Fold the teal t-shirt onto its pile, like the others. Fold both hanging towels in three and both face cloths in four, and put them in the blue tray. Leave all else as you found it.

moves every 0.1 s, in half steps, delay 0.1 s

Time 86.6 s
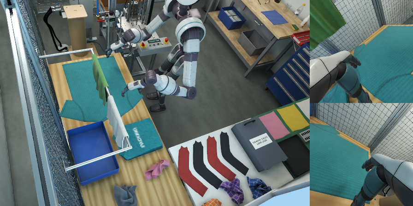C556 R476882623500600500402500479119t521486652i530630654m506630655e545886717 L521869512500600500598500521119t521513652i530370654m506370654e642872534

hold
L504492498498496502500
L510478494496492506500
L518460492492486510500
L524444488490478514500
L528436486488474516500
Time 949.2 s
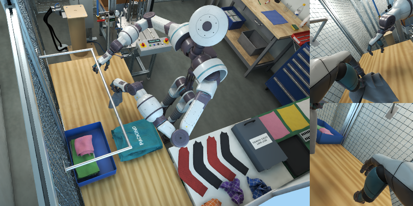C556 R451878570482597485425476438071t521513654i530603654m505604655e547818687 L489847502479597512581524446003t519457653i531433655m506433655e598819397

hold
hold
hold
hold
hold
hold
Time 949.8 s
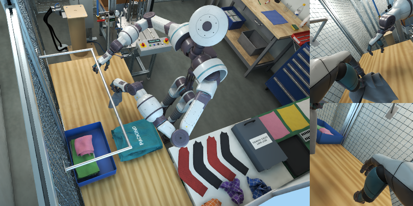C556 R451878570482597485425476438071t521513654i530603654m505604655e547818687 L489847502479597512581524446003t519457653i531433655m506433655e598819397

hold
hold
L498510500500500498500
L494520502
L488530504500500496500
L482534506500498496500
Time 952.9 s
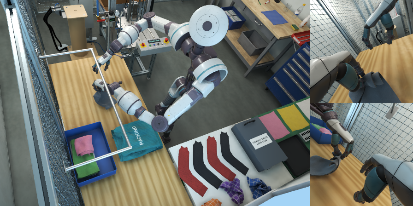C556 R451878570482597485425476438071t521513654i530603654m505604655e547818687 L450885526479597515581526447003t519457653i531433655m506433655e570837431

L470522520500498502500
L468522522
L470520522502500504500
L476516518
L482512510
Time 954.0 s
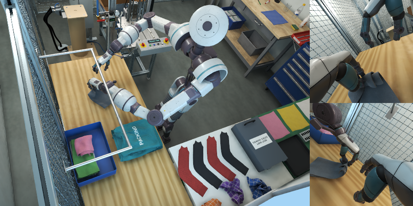C556 R451878570482597485425476438071t521513654i530603654m505604655e547818687 L439892533477596516580528447003t519457653i531433655m506433655e563838442

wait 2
L500508500
L504514498
L512518496
L518514492498500500500
L524506488
L526498486e516500474
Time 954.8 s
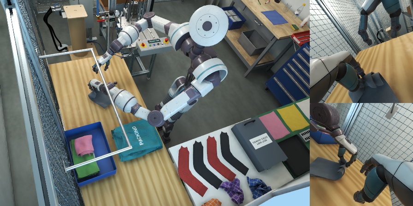C556 R451878570482597485425476438071t521513654i530603654m505604655e547818687 L441895532477596515580527447003t519457653i531433655m506433655e565840441

L528494484
L528494482500500498500
L528494484
L528498484498500496500
L528504484
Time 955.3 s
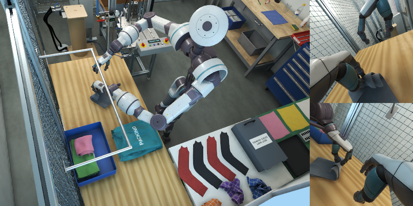C556 R451878570482597485425476438071t521513654i530603654m505604655e547818687 L449894528478596514581527447003t519457653i531433655m506433655e571841435

L528506484498500496500
L528508484498500496500
L526508484498500496500
L526510484
L526510486498500496500
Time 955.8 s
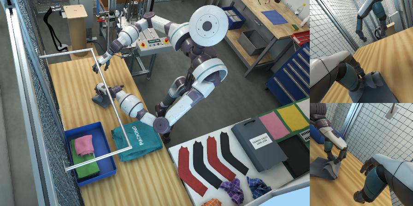C556 R451878570482597485425476438071t521513654i530603654m505604655e547818687 L456896524480597512581523447003t519457653i531433655m506433655e575841429

L520508488
L514506490
L508506496
hold
hold
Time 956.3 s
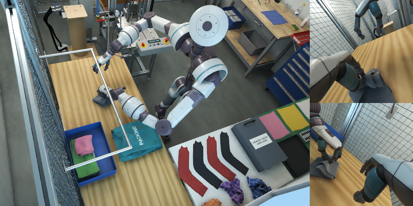C556 R451878570482597485425476438071t521513654i530603654m505604655e547818687 L461898521482598512582521447003t519457653i531433655m506433655e579842426

hold
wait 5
L506498496496500496500
L512496492494500492500
L510496492
hold
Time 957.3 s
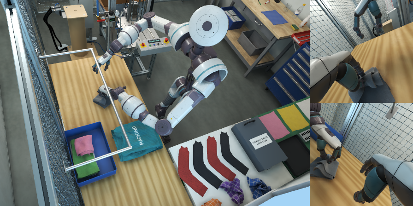C556 R451878570481597485425476438071t521513654i530603654m505604655e547818687 L463897520485598509582517446003t519457653i531434655m506433655e578841426

hold
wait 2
Lt504480494
Lt503490497i499504498m500499499
Lt503508500i499485500m500486500
Lt502521500i499475500m500479500
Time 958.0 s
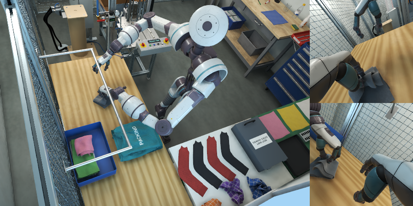C556 R451878570482597485425476438071t521513654i530603654m505604655e547818687 L463897520486599509582517446005t519457653i531432655m506431655e579841426

Lt502524500i499478499m500475499
Li500482499m500483500
Lt500506500i500492500
Li500497500m500498500
hold
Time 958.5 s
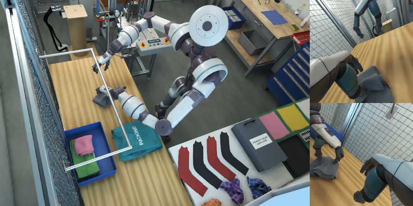C556 R451878570482597485425476438071t521513654i530603654m505604655e547818687 L463897520486599509582517446055t521480653i530404655m506405655e578841426

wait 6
L502498500
L504496498
L504494496
hold
L504496498
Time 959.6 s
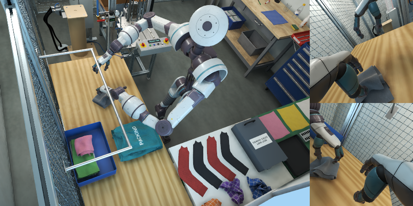C556 R451878570482597485425476438071t521513654i530603654m505604655e547818687 L464896519486599509582517446054t521480653i530405655m506405654e579841425

L504496498
L504494498
L504494498
L504494496
L504496496
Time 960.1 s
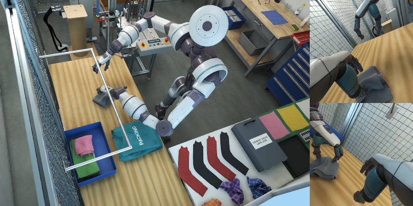C556 R451878570482597485425476438071t521513654i530603654m505604655e547818687 L465895519486599509582517446054t521480653i530405655m506405654e580840424

L504496498
L504496500
hold
L500498500
hold
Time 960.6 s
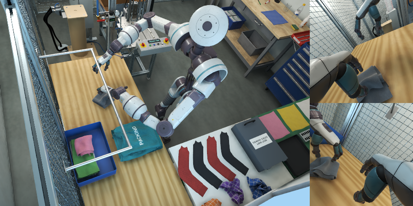C556 R451878570482597485425476438071t521513654i530603654m505604655e547818687 L466894518486599509582517446054t521480653i530405655m506405654e580840423

hold
L498506500500500498500t500496500i500503500m500503500
L498512502i500502500m500501500
L496518502498500496500t500490499i500505500m500503500e490496506
L494522502496500496500t500498500i500502500e486494508
L492522502496500496500t500495500i500503500m500502500
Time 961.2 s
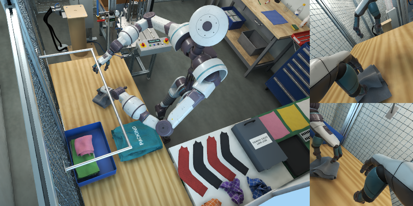C556 R451878570482597485425476438071t521513654i530603654m505604655e547818687 L465897518488599508583515446045t522473653i530409655m506407654e579840424

L496526504498500494500t500503500i500499500
L496526502498500494500i500499500
L498524502496500496500i500499500
L498524502496500496500
L498524502498500496500
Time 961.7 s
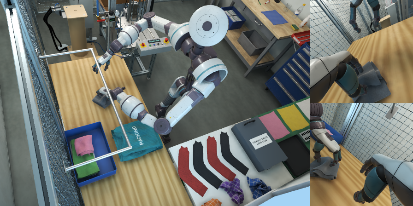C556 R451878570482597485425476438071t521513654i530603654m505604655e547818687 L464904519492600505583509445046t521475653i530409655m506409654e576840427

L498520500498500498500
L500516500498500498500
hold
hold
L500500500
hold
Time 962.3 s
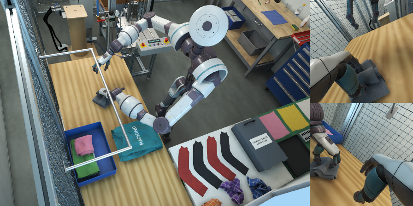C556 R451878570482597485425476438071t521513654i530603654m505604655e547818687 L464908519494600504583507445046t521475653i530409655m506409654e575841429

Lt500499500i500501500m500501500
Lt500495500i500505500m500504500
Lm500504500
Li500505500m500504500
Lt500497500i500505500m500504500
Lt500497500i500505500m500504500
Lt500497500i500505500m500504500
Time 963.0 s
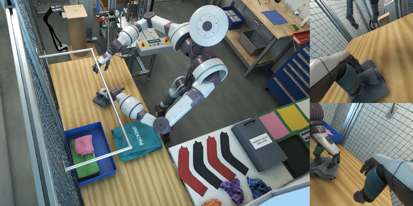C556 R451878570482597485425476438071t521513654i530603654m505604655e547818687 L464908519494600504583507445036t522470653i530415655m506414654e575841429

Lt500497500i500505500m500505500
Lt500497500i500505500m500505500
Lt500496500i500505500m500505500
Lt500496500i500506500m500505500
Lt500496500i500506500m500505500
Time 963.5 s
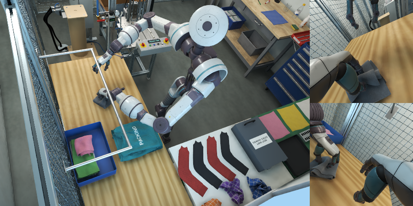C556 R451878570482597485425476438071t521513654i530603654m505604655e547818687 L464908519494600504583507445024t522466653i530422655m506421654e575841429

Lt500496500i500506500m500505500
Lt499496500i500506500m500505500
Lt499495500i500507499m500505500
Lt500495500i500508499m500505500
Lt500494500i500508500m500506500
